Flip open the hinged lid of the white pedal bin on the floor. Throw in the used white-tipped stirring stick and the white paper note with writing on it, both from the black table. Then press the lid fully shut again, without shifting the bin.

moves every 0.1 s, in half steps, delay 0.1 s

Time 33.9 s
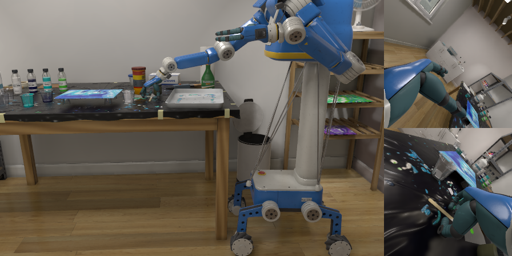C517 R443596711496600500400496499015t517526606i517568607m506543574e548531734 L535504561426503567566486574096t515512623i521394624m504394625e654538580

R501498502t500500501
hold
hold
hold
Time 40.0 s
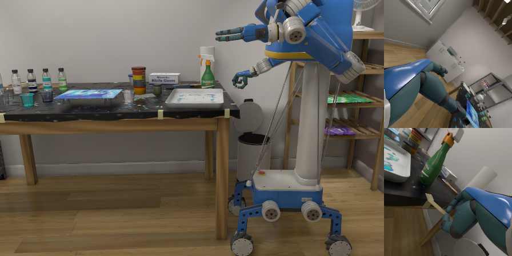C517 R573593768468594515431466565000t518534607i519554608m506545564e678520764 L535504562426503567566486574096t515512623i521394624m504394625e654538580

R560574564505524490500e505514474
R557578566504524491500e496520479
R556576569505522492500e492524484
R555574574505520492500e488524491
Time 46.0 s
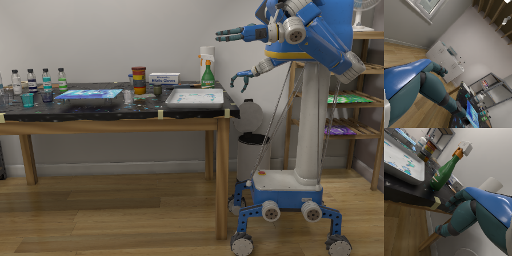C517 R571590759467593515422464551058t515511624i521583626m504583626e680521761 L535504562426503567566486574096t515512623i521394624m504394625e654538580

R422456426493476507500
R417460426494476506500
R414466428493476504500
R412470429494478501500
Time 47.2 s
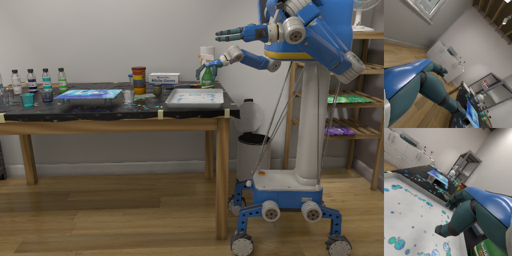C517 R519570714463592491408465518057t515511624i521583626m504583626e619553767 L535504562426503567566486574096t515512623i521394624m504394625e654539580

R404476432503488489500
R404476432503490489500
R403476430504490488500
R403476430504490488500
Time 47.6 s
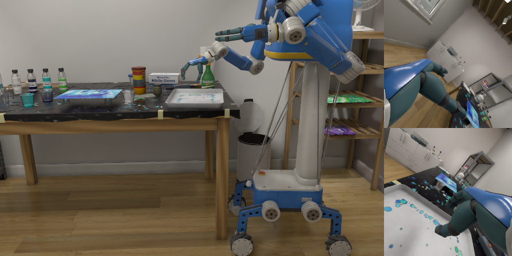C517 R497566699472595490404473509057t515511624i521583626m504583626e591554757 L535504562426503567566486574096t515512623i521394624m504394625e654538580

R404478432506490487500
R407482432505492485500
R406486431505492485500e391436437
R405490429506492487500e385414450
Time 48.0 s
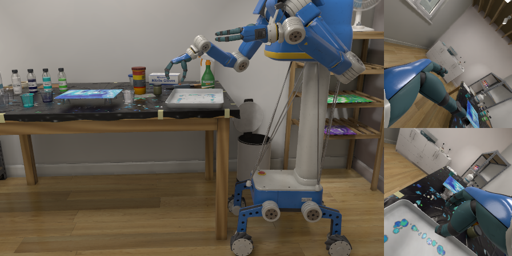C517 R478562684482598492402483501057t515511624i521583626m504583626e567547744 L535504561426503567566485574096t515512623i521394624m504394625e654538580

R403498433508492486500e390398450
R406506438508494486500e410402429
R416518443504494488500
R429528449504494491500
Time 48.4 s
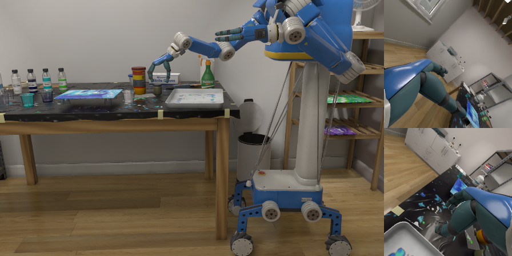C517 R461562672492600497400492496057t515511624i521583626m504583626e546528731 L535504561426503567566485574096t515512623i521394624m504394625e654538580

R449542463503496493500
R469552477502498496500
R486544492
hold
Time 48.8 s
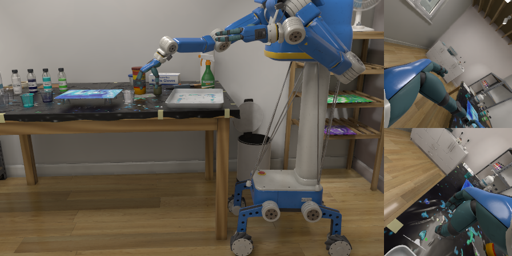C517 R448571662500600500400500492057t515511624i521583626m504583626e540516714 L535504561426503567566485574096t515512623i521394624m504394625e654538580

hold
hold
R502498503500500500500
hold
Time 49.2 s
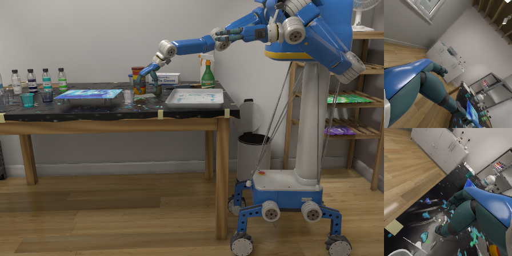C517 R447573662500600500400500492057t515511624i521583626m504583626e540515712 L535504562426503567566486574096t515512623i521394624m504394625e654538581

hold
R502500503 L503500501
R502510503e497508502 L502510503e499514498
R504528502e497526502 L502528503e499532498
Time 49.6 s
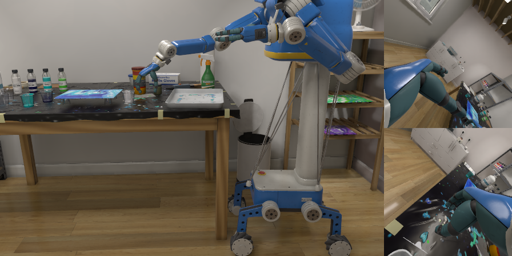C517 R447574662500600500400500492057t515511624i521583626m504583626e540515711 L535505561426503567566485574096t515512623i521394624m504394625e654539581

R501544502e499540498 L501544502e498546501
R502548499e500544493 L503548501e499548503
R503546501e500542496 L503546501e498548501
R503534501e498542501 L504536502e500544496
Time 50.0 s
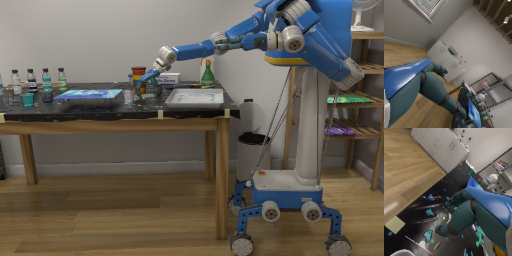C517 R447582662500600500400500492057t515511624i521583626m504583626e540522711 L535513561426503567566486574096t515512623i521394624m504394625e654546581

R502518503e498530501 L502520503e498530492
hold
hold
hold
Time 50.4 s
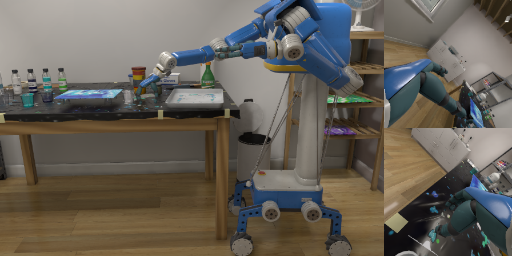C517 R447587662500600500400500492057t515511624i521583626m504583626e539529712 L535518561426503567566485574096t515512623i521394624m504394625e654552580

hold
hold
hold
R502500503 L503496501
R501502506
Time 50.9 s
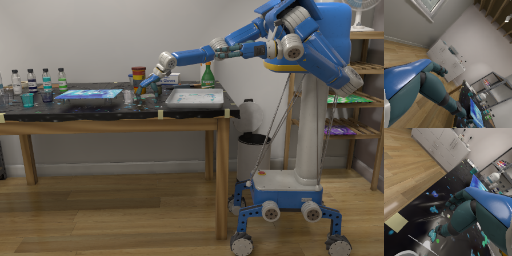C517 R447587662500600500400500492057t515511624i521583626m504583626e539528712 L535518562426503567566485574096t515512623i521394624m504394625e654552581

R501504509e496494505
R501504509e494494506
R499504510e498496504
R501506509
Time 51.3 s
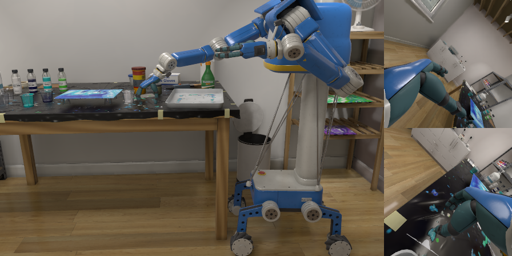C517 R447588663500600500400500492057t515511624i521583626m504583626e539528713 L535518561426503567566485574096t515512623i521394624m504394625e654552580

R501506506
R504506502
R503504501
R503506501
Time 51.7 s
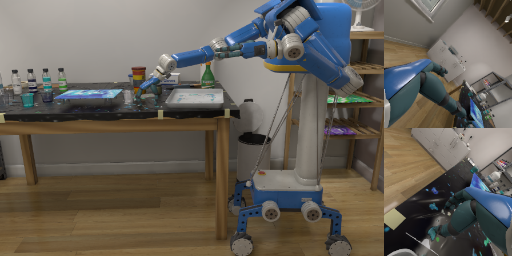C517 R447591664500600500400500492057t515511624i521583626m504583626e539528713 L535518561426503567566486574096t515512623i521394624m504394625e654552580

R501506502
R501506502
R504506502
R501496502
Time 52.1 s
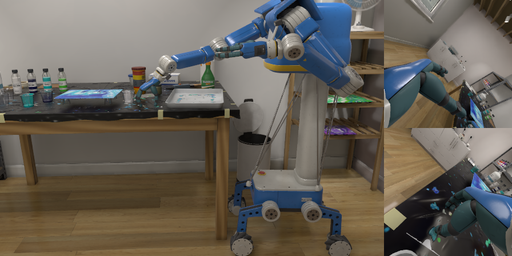C517 R446592663500600500400500492057t515511624i521583626m504583625e539528712 L535518561426503567566486574096t515512623i521394624m504394625e654552580

R502496503
hold
R504498502
hold
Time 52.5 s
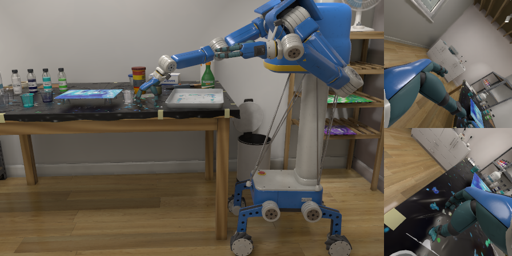C517 R446592663500600500400500492057t515511624i521583626m504583625e539528712 L535518561426503567566485574096t515512623i521394624m504394625e654552580

hold
Rt500504500i500497500m500496500
Rt500505500i500495500m500495500
Rt500505500m500495500
R504498502t500504500i500495500m500495500
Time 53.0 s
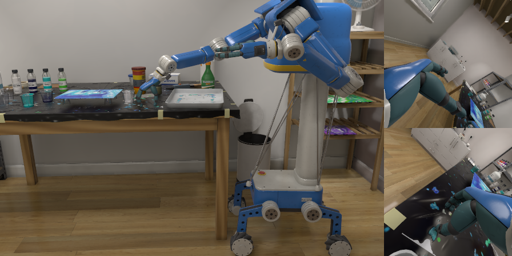C517 R446592663500600500400500492052t515513624i521581626m504580625e539528712 L535518561426503567566486574096t515512623i521394624m504394625e654552580

Rt500504500i500495500m500495500
Rt500504500i500495500m500495500
Rt500504500i500494500m500495500
Rt500504500i500494500m500495500
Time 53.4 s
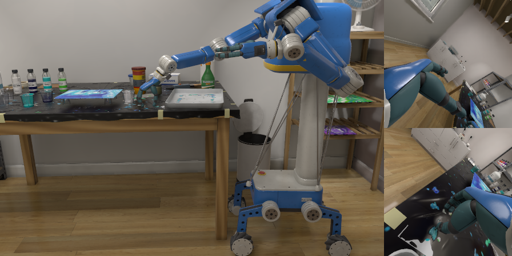C517 R447592664500600500400500492040t515519624i521574626m504574625e539528712 L535518561426503567566486574096t515512623i521394624m504394625e654552580

Rt500504500i500494500m500495500
R501500502t500504500i500494500m500495500
R501502502t500504500i500494500m500495500
Rt500504500i500494500m500495500
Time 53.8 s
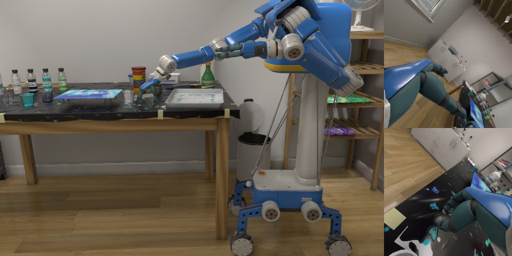C517 R446592664500600500400500492029t515523624i521568626m504567625e539528712 L535518561426503567566486574096t515512623i521394624m504394625e654552580

Rt500505500i500493500m500495500
Rt500505500i500493500m500495500
R504504502t500505500i500493499m500495500
Rt500505500i500492499m500495500
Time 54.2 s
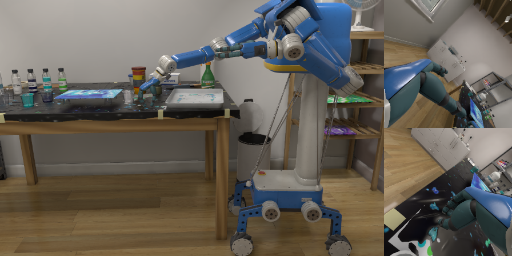C517 R446591663500600500400500492019t516528624i521562626m504562625e539528712 L535518561426503567566486574096t515512623i521394624m504394625e654552580

Rt499505500i500493499m500495500
Rt500505500i500494500m500495500
Rt500506500i500495500m500495500
Rt500506500i500495500m500495500
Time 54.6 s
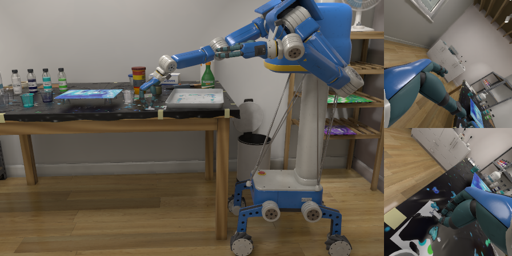C517 R447592663500600500400500492006t515533625i521554626m504555626e539528712 L535518561426503567566486574096t515512623i521394624m504394625e654552580

Rt500506500i500494499m500494500
Rt500507500m500494500
Rt500507499
R502504503t500509499
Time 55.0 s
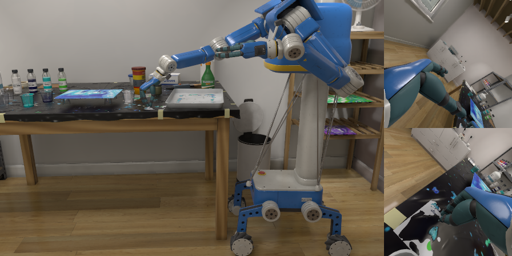C517 R447591663500600500400500492000t515538626i521549625m504548626e539528712 L535518561426503567566486574096t515512623i521394624m504394625e654552580

Rt500509499
hold
R502504503t501516494i499490496m500495497
Rt503532486i497479490m501489494
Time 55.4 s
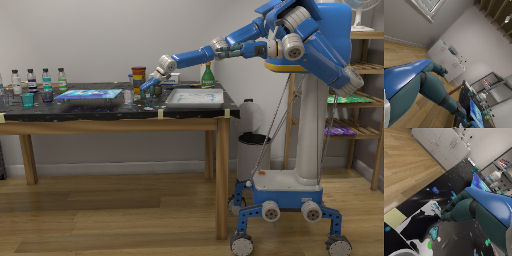C517 R447591663500600500400500492000t515540626i521550626m504548626e539528712 L535518561426503567566486574096t515512623i521394624m504394625e654552580

Rt506544475i495471483m501485490
hold
Rm503488492
hold
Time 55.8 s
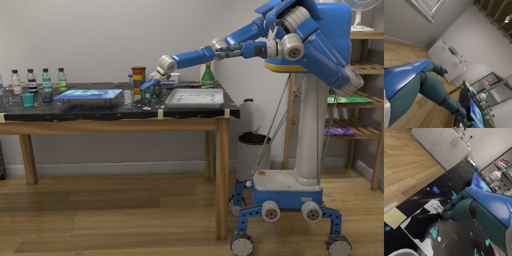C517 R447592664500600500400500492000t513547624i522547624m504546625e539528712 L535518561426503567566486574096t515512623i521394624m504394625e654552580

R501500502
hold
R501496502i495475485
R501492502
R501486502
R501480502t507538478
R504478502
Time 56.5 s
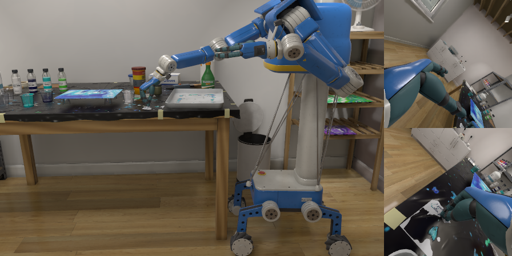C517 R446591663500600500400500492000t513548624i522547624m503546625e539528713 L535518561426503567566485574096t515512623i521394624m504394625e654552580

R503478501
R503482501t502495501i499503501m501505501
hold
Rt502496500
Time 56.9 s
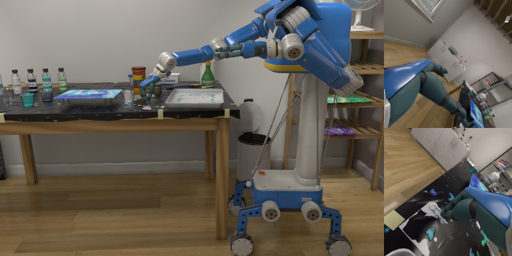C517 R447588664500600500400500492000t513548624i522547625m503546625e539528714 L535518561426503567566486574096t515512623i521394624m504394625e654552580

Rt501498500i500499500
Rt501505497i500496498m499500499
Rt501506497i500495498
Rt501503498i500499499m499501500
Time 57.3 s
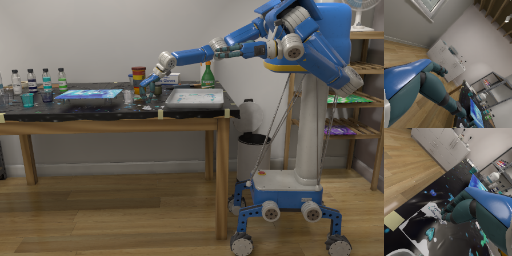C517 R447587663500600500400500492000t514543624i522550626m504549625e539528714 L535518561426503567566485574096t515512623i521394624m504394625e654552580

R502496503t501500499i500502500
Rt501501499i500502500
Rt501503499
Ri501501500
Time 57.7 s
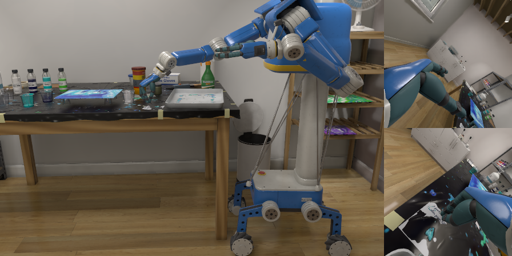C517 R447587664500600500400500492000t513542623i522548625m503550625e539528714 L535518561426503567566485574096t515512623i521394624m504394625e654552580

Rm501499500
Ri501502500
Rm500499500
R504498502500502500500t501497500i501509502m500505501
R504500502500504500500t500481502i502523504m499518502
R505502501500504500500t501468501i503537503m499527501
R504502502500506500500t501470500i500532500m501527500
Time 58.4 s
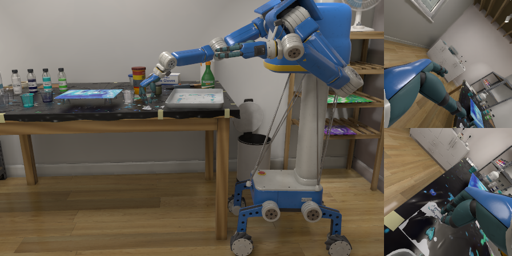C517 R447587664500600500400500493003t513537624i523554627m503556626e539528714 L535518561426503567566485574096t515512623i521394624m504394625e654552580

R504504500498508501500m501518498
R504506500498508501500t501493499i498509497
R505506501500508500500i499503498
R504504502501508502500
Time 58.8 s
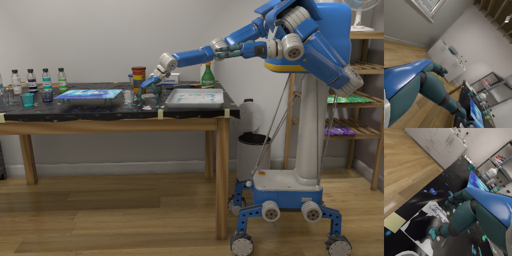C517 R447589664500600499400500499061t514508624i523586627m504584625e539529713 L535518561426503567566485574096t515512623i521394624m504394625e654552580

R503504501501506502500i499499499
R504504502500506500500t500501500
R504502502t501501500e496492498
R504500502500504500500e496490500
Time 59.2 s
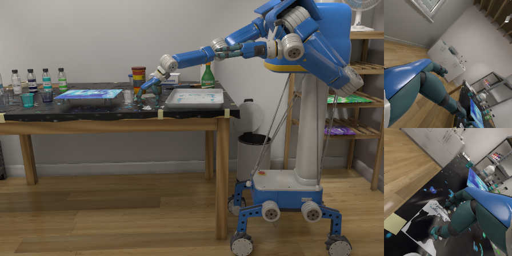C517 R447591664500600500400500504061t514508624i522585626m504584625e540529712 L535518561426503567566485574096t515512623i521394624m504394625e654552580

hold
hold
R503496501
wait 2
R502498503
R502502503
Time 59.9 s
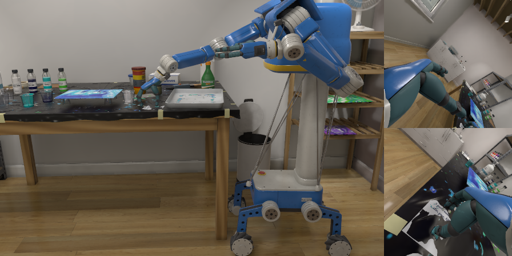C517 R448591664500600500400500505061t515509624i521585626m504584625e539528712 L535518561426503567566485574096t515512623i521394624m504394625e654552580

R502506503
R503508501
R503510501
hold
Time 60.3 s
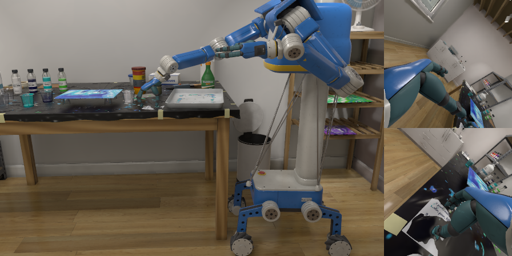C517 R447592664499600500400499505061t515508624i521584625m504584625e539528711 L535518561426503567566486574096t515512623i521394624m504394625e654552580

Rm500501501
Rt500501501
Rt500506501i500495500m500495501
R504512502
R504512502t500505500i500495500
